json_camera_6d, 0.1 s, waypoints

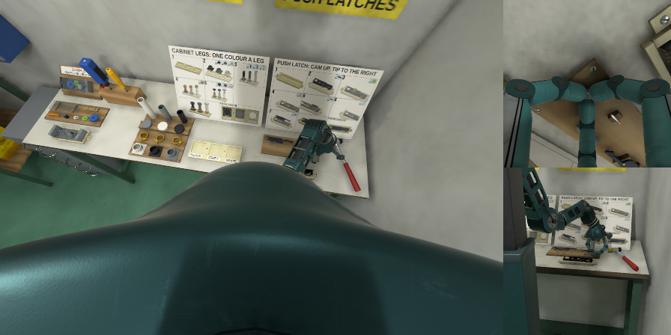R 289 -59 848, 0 37 93, -98 17 -7, 7, tips 0 -11 137, 10 6 137, -11 6 137. Camera 774, 0 -37 -93
{"arm": {"position": [0.289, -0.059, 0.848], "rotation": [0.181, 0.914, -0.363, -0.983, 0.169, -0.066], "gripper": 0.007, "thumb": [0.000, -0.011, 0.137], "index": [0.010, 0.006, 0.137], "middle": [-0.011, 0.006, 0.137]}}

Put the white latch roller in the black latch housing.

{"arm": {"position": [0.290, -0.059, 0.848], "rotation": [0.173, 0.913, -0.370, -0.985, 0.160, -0.065], "gripper": 0.000, "thumb": [0.000, -0.010, 0.135], "index": [0.007, 0.004, 0.134], "middle": [-0.008, 0.004, 0.134]}}
